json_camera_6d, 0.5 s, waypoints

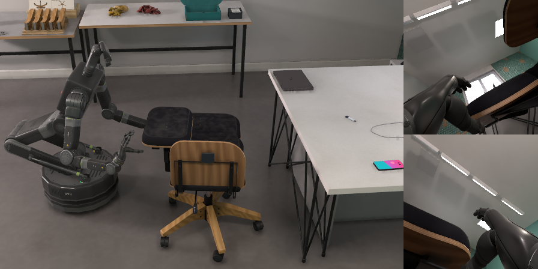R -360 38 2677, 94 -34 -2, -30 -78 -55, 96, tips 15 -25 115, 21 119 116, 4 120 117, -12 120 113, -28 115 94. L -187 -103 3324, 97 20 -16, -8 84 54, 88, tips 15 5 124, 21 -98 125, 4 -98 125, -13 -98 122, -28 -98 105. Base. Camera 2197, 1 -85 -53
{"right": {"position": [-0.360, 0.038, 2.677], "rotation": [-0.167, -0.524, 0.835, -0.296, -0.782, -0.549], "gripper": 0.096, "thumb": [0.015, -0.025, 0.115], "index": [0.021, 0.119, 0.116], "middle": [0.004, 0.120, 0.117], "ring": [-0.012, 0.120, 0.113], "little": [-0.028, 0.115, 0.094]}, "left": {"position": [-0.187, -0.103, 3.324], "rotation": [-0.244, 0.512, -0.824, -0.081, 0.835, 0.544], "gripper": 0.088, "thumb": [0.015, 0.005, 0.124], "index": [0.021, -0.098, 0.125], "middle": [0.004, -0.098, 0.125], "ring": [-0.013, -0.098, 0.122], "little": [-0.028, -0.098, 0.105]}, "base": [0.000, 0.000, 0.000]}

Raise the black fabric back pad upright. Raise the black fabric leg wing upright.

{"right": {"position": [-0.332, 0.037, 2.676], "rotation": [-0.167, -0.524, 0.835, -0.295, -0.782, -0.549], "gripper": 0.096, "thumb": [0.015, -0.020, 0.118], "index": [0.021, 0.114, 0.119], "middle": [0.004, 0.115, 0.120], "ring": [-0.012, 0.116, 0.116], "little": [-0.028, 0.110, 0.098]}, "left": {"position": [-0.159, -0.102, 3.325], "rotation": [-0.244, 0.512, -0.824, -0.083, 0.835, 0.544], "gripper": 0.078, "thumb": [0.015, -0.001, 0.124], "index": [0.021, -0.093, 0.125], "middle": [0.004, -0.093, 0.125], "ring": [-0.013, -0.093, 0.122], "little": [-0.028, -0.094, 0.107]}, "base": [0.000, 0.000, 0.000]}
